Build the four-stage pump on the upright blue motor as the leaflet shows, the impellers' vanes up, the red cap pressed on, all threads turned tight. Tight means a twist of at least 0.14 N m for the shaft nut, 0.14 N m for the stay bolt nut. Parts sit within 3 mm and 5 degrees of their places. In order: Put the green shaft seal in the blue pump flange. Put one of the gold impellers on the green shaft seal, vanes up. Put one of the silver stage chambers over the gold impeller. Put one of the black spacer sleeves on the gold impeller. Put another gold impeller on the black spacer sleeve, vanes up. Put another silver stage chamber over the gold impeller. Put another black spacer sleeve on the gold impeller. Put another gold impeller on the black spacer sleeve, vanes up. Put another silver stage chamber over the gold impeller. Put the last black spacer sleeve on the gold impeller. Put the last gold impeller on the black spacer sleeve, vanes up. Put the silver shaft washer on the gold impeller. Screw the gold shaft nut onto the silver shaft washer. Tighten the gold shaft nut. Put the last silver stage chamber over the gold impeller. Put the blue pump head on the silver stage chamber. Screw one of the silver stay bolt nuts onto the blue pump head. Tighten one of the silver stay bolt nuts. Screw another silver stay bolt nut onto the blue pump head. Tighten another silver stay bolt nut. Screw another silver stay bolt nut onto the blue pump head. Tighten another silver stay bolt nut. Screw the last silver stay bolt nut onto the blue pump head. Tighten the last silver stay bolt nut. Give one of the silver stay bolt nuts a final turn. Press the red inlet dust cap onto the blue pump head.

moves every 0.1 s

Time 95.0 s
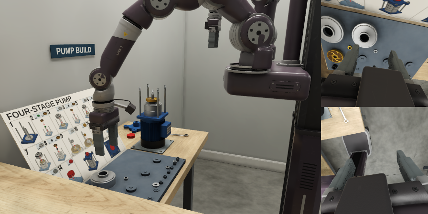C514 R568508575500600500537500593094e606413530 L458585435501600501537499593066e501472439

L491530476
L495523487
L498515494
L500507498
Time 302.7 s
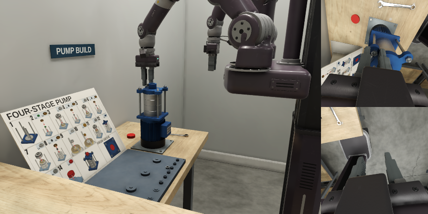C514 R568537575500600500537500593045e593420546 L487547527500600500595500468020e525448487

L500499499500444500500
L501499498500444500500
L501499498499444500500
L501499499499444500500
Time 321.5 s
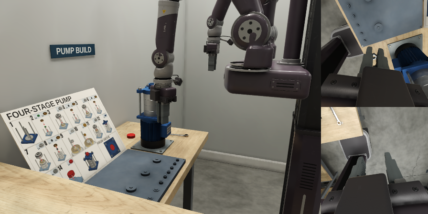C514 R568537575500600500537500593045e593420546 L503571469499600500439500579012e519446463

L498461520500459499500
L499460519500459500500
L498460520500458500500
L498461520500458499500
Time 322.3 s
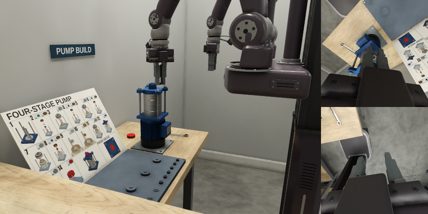C514 R568537575500600500537500593045e593420546 L501538489499600500407499462012e538428463

L496490535500467500500
L497501526500481500500
L498508513501493500500
L500507504
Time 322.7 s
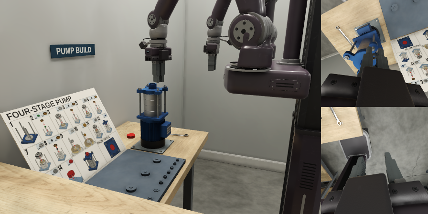C514 R568537575500600500537500593045e593420546 L499539499500600500419500441012e536431468

hold
L501499499
hold
hold
hold
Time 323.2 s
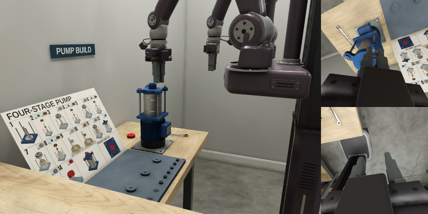C514 R568537575500600500537500593045e593420546 L499539499500600500419500441012e536431469

hold
hold
L501506499
L501512499
L501513499
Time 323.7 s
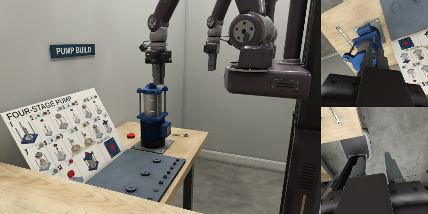C514 R568537575500600500537500593045e593420546 L499541499500600500419500441012e535432470

L502512499
L502510499
L501507499
L500504499
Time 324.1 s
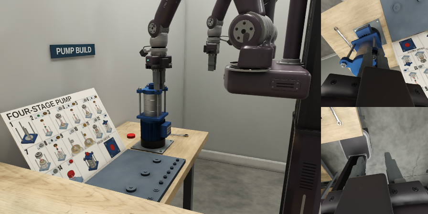C514 R568537575500600500537500593045e593420546 L500546499500600500419500441012e533435471

hold
hold
hold
L500501498500512500500
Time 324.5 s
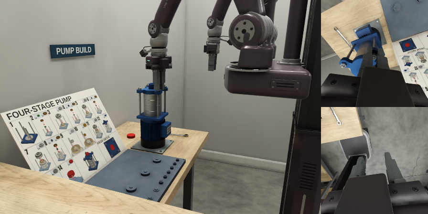C514 R568537575500600500537500593045e593420546 L500546499500600500418500443012e533435471

L499501498500526500500
L497501498500539500500
L497501498500548500500
L496501499500553500500
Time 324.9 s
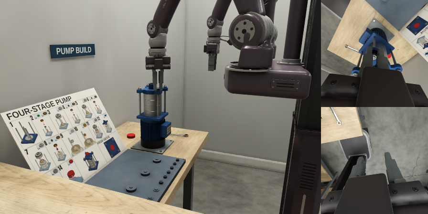C514 R568537575500600500537500593045e593420546 L499546499500600500401500490012e532435471

L496501499500554500500
L497501500501554500500
L497501501501554500500
L497500502501554500500
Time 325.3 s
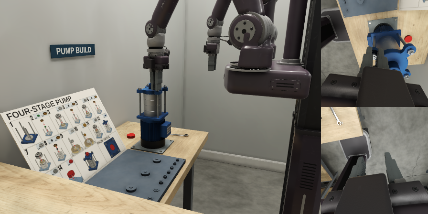C514 R568537575500600500537500593045e593420546 L497546499500600500430500571012e531436472

L498500502500554500500
L499500503500554500500
L499500503501554500500
L500500503501553500500
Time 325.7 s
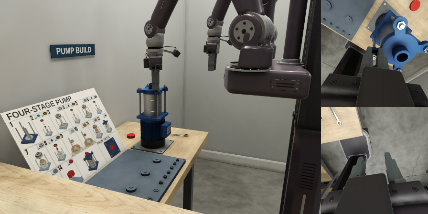C514 R568537575500600500537500593045e593420546 L496546501500600500503500600012e531436473

L501500503501553500500
L502500502501553500500
L502500502501553500500
L503500501501553500500
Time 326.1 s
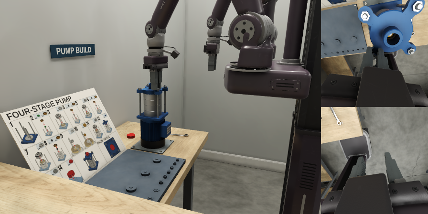C514 R568537575500600500537500593045e593420546 L497546502500600500573500568012e531437473

L504500501501553500500
L504500500501553500500
L504500499500554500500
L504500499500553500500
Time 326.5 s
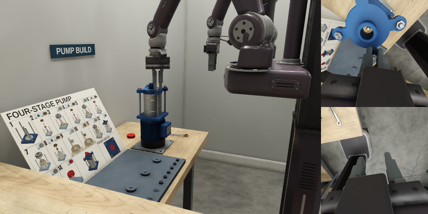C514 R568537575500600500537500593045e593420546 L498546503500600500600500495012e532436474

L504500498500553500500
L504500497501553500500
L503500496501553499500
L503500496500553499500
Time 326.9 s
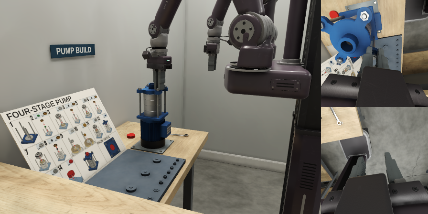C514 R568537575500600500537500593045e593420546 L500546502500600500567500426012e533436473

L502500495500554500500
L501500495500554500500
L501500495500553500500
L500500495501553500500
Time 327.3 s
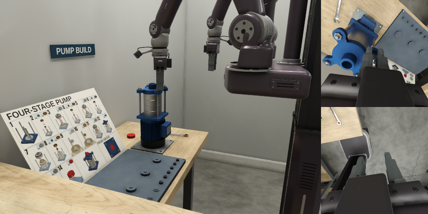C514 R568537575500600500537500593045e593420546 L501547501500600500493500400012e533435473

L499500495501549500500
L499500497500531500500
hold
L500500499500502500500
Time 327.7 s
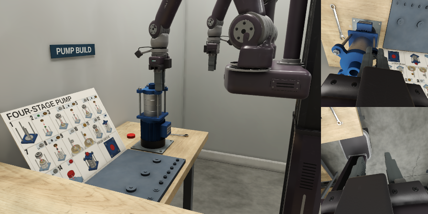C514 R568537575500600500537500593045e593420546 L500547500500600500457500410012e533435472

hold
hold
L500500499500500500510
L500500499500500500508
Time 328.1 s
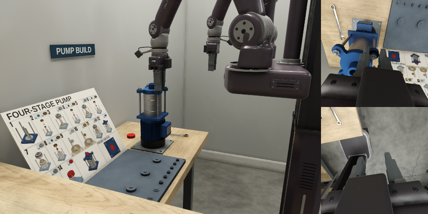C514 R568537575500600500537500593045e593420546 L500547500500600500457500410022e533435472

hold
hold
L500499499
L497499501500499500500
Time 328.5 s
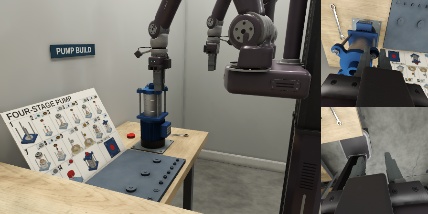C514 R568537575500600500537500593045e593420546 L500547500500600500457500410020e533435472

L494499502500496500500
L496499502500487501500
L498499501500476501500
L500499499500462500500
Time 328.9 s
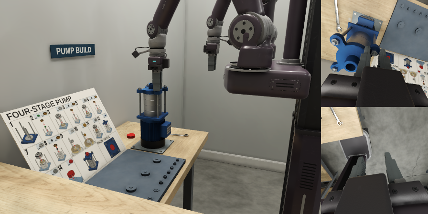C514 R568537575500600500537500593045e593420546 L498547501500600500482500402020e532436473

L501499499500450500500
L501499499500445501500
L501499499500444501500
L501499499500444500500
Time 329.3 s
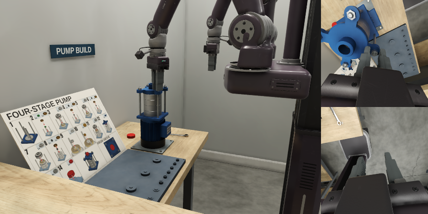C514 R568537575500600500537500593045e593420546 L498547501500600500559500419020e532436473

L501499499499444500500
L500499499499444500500
L501500499500444500500
L501500499500444500500
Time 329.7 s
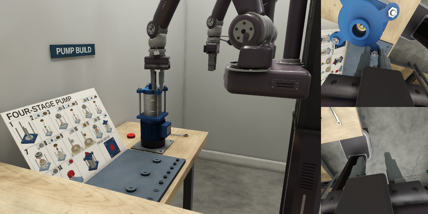C514 R568537575500600500537500593045e593420546 L498547501500600500599500490020e532436473

L501499499500444500500
L501499499500444500500
L501499499499444500500
L500499499499444500500
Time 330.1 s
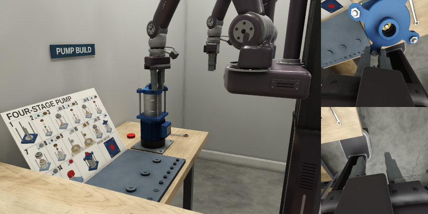C514 R568537575500600500537500593045e593420546 L498547501500600500574500567020e532436473

L500499499500444500500
L501500499500444500500
L501499499500444500500
L501499499500444500500
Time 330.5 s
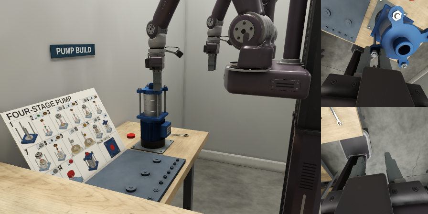C514 R568537575500600500537500593045e593420546 L498547501500600500500500600020e532436473

L501499499499444500500
L501500499499444500500
L501499499500444501500
L501499499500444501500
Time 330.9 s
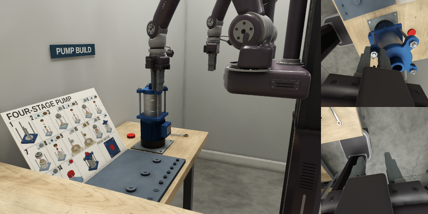C514 R568537575500600500537500593045e593420546 L498547501500600500433500574020e532436473

L501499499500444500500
L501499499500444500500
L500499499499448500500
L500500499499467500500
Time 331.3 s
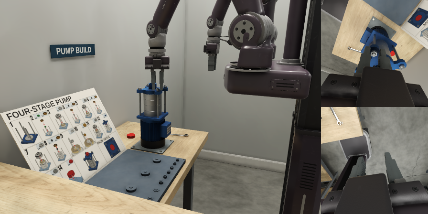C514 R568537575500600500537500593045e593420546 L498547501500600500400500496020e532436473

L501500499500488500500
hold
hold
L501499499500502500480
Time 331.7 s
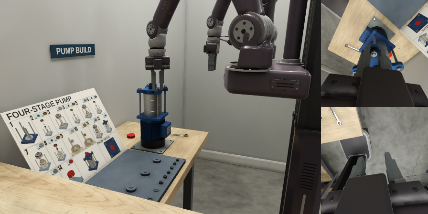C514 R568537575500600500537500593045e593420546 L498547501500600500400500492020e532436473

L501499499500504500500
L500499500500513500500
L500499500501523500500
L500499500501536500500
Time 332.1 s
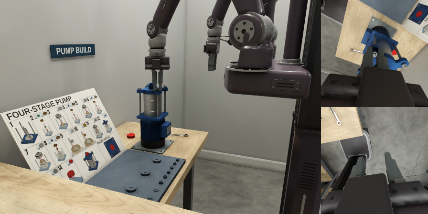C514 R568537575500600500537500593045e593420546 L498547501500600500401500517012e532436473

L500499500501547500500
L500499499501551500500
L500499499501552500500
L501499499501552500500
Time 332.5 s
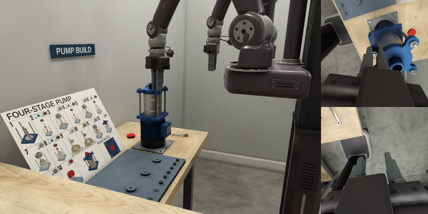C514 R568537575500600500537500593045e593420546 L498547501500600500441500580012e532436473

L501499499501551500500
L501499499501551500500
L501499499500552500500
L501499499500552500500
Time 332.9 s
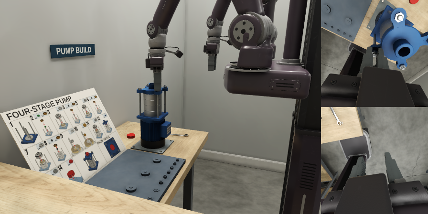C514 R568537575500600500537500593045e593420546 L498547501500600500513500599012e532436473

L501499499501552500500
L501499499501552500500
L501499498500552500500
L501499498500551500500
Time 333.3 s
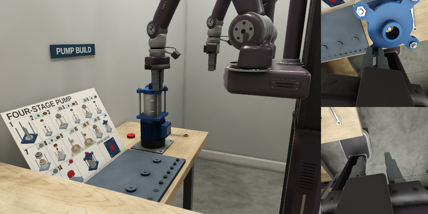C514 R568537575500600500537500593045e593420546 L498547501500600500579500561012e532436473

L501499498500551500500
L500499498500552500500
L500499498500552500500
L500499498501552500500
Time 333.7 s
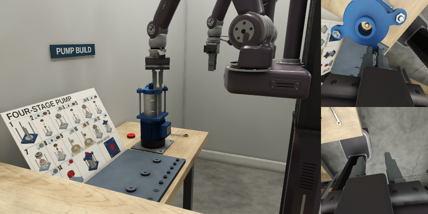C514 R568537575500600500537500593045e593420546 L498547501500600500599500489012e532436473

L500499498501552500500
L500499498500552500500
L500499498500552500500
L500499498500552500500
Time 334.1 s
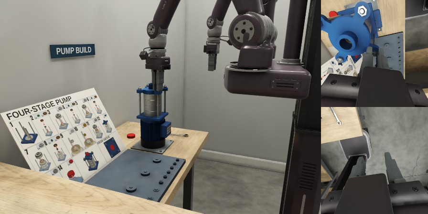C514 R568537575500600500537500593045e593420546 L499547501500600500563500423012e532436473

L500499498501552500500
L499499498501552500500
L499500498501551500500
L499500499501551500500
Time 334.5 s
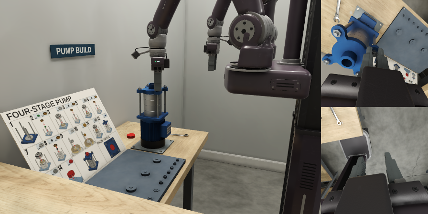C514 R568537575500600500537500593045e593420546 L499547501500600500492500400012e532436473

L499500499501548500500
L499499499501531500500
hold
hold
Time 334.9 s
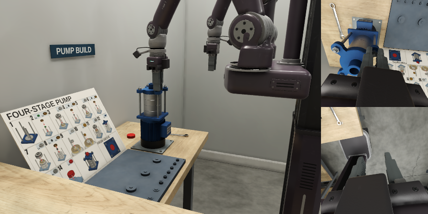C514 R568537575500600500537500593045e593420546 L499547501500600500456500410012e532436473

hold
L499499499500499501510
L499499499500496501508
L500500499501486500500
L501500499501476500500
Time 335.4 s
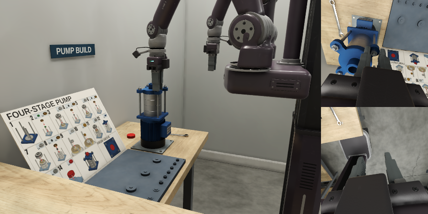C514 R568537575500600500537500593045e593420546 L498547501500600500460500408020e532436473

L501499499500462500500
L501499499499450500500
L501499499499445500500
L501499499500444500500
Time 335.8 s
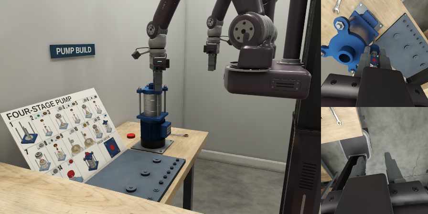C514 R568537575500600500537500593045e593420546 L498547501500600500530500405020e532436473

L500499499500444500500
L500499499499444500500
L501499499499444500500
L501499499499444500500
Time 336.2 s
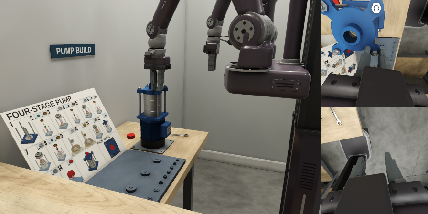C514 R568537575500600500537500593045e593420546 L498547501500600500586500449020e532436473

L501500499500444500500
L501500499500444501500
L501499499499444500500
L501499499499444500500
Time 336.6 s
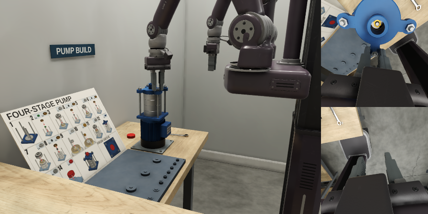C514 R568537575500600500537500593045e593420546 L498547501500600500592500540020e532436473

L501499499500444500500
L501499500500444500500
L501499499500444500500
L501499499500444500500
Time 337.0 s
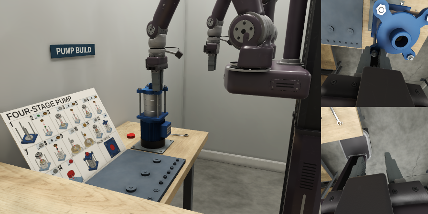C514 R568537575500600500537500593045e593420546 L498547501500600500532500595020e532436473

L500499499500444500500
L500499499499444500500
L501500499499444500500
L501499499500444501500
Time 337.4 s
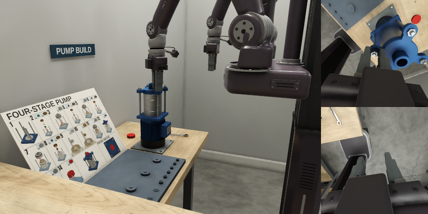C514 R568537575500600500537500593045e593420546 L498547501500600500451500587020e532436473

L501499499500444501500
L501499499500444500500
L501500499500444500500
L501499499500448500500
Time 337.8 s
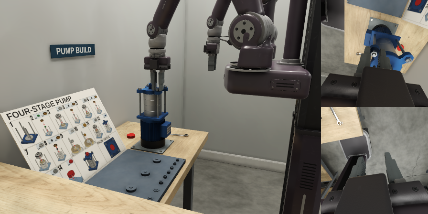C514 R568537575500600500537500593045e593420546 L498547501500600500403500522020e532436473

L501499499500467500500
hold
L500499499500498500500
hold
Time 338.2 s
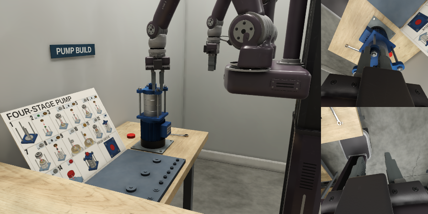C514 R568537575500600500537500593045e593420546 L498547501500600500400500493020e532436473

hold
L501499499500502500480
L501499499500504500500
L500499499500513501500
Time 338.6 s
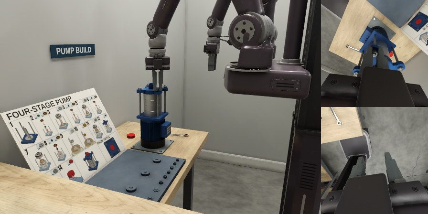C514 R568537575500600500537500593045e593420546 L498547501500600500400500495012e532436473

L500499499500524500500
L500499499500538500500
L500499499501550500500
L500500499501555500500
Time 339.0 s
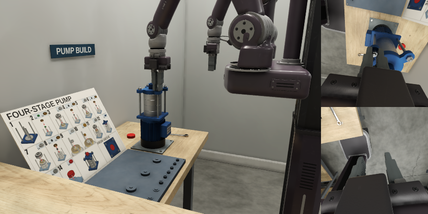C514 R568537575500600500537500593045e593420546 L498547501500600500412500547012e532436473

L500500499501556500500
L500500499501556500500
L501500499501556500500
L501500499501556500500
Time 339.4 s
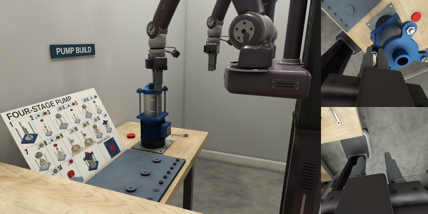C514 R568537575500600500537500593045e593420546 L498547501500600500475500597012e532436473

L501500499500556500500
L501500499500556500500
L501500499501556500500
L501500499501556500500
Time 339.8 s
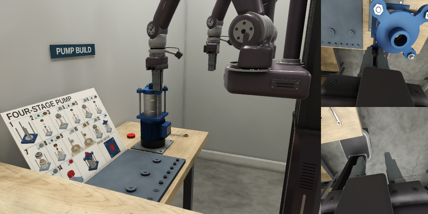C514 R568537575500600500537500593045e593420546 L498547501500600500546500589012e532436473

L500500498500556500500
L500500498500556500500
L500500498500556500500
L500500498500556500500
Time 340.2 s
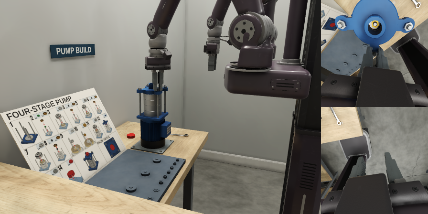C514 R568537575500600500537501593045e593420546 L498547501500600500599500515012e532436473

L500500498501556500500
L500500498501556499500
L500500498500556500500
L500500498500556500500
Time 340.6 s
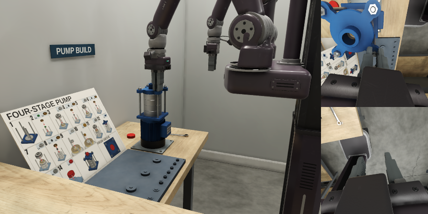C514 R568537575500600500537500593045e593420546 L498547501500600500577500436012e532436473

L500500498500556500500
L500500498501556500500
L500500499501556500500
L500500499501556500500
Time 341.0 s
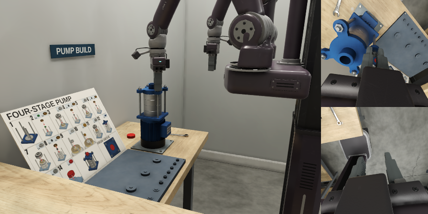C514 R568537575500600500537500593045e593420546 L499547501500600500505500400012e532436473

L499500499501552500500
L499500499501532500500
L500500499501512500500
hold
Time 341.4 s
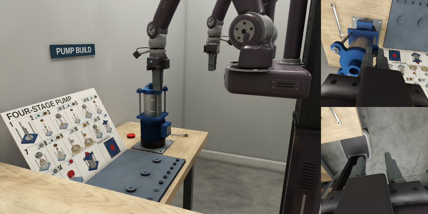C514 R568537575500600500537500593045e593420546 L498547501500600500456500410012e532436473

hold
L500500499500498501510
L500500499500496501508
L500500499500487500500
